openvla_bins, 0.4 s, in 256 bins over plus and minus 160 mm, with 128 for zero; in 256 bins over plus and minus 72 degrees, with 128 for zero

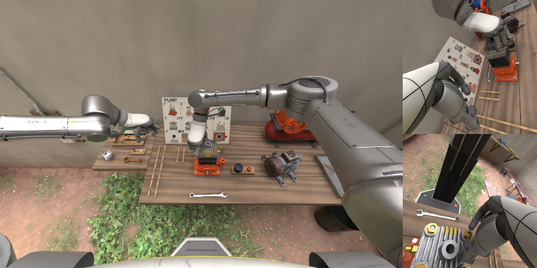R -5 71 683, 5 61 79, -36 75 -55, 11, tips 17 32 122, 18 70 124, 6 47 80, -11 44 71. L -234 17 651, 0 65 76, -79 46 -40, 13, tips 16 -30 122, 18 -72 123, 7 -47 80, -11 -43 71. Base. Head 0 49. Camera 780, 0 -66 -75

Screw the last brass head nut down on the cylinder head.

128 130 129 124 94 85 26 128 128 128 128 128 128 128 128 128 128 128 128 128 128 128 128 128 128 34 128 128 128 128 128 128 128 128 128 128 128 128 128 128 128 128 128
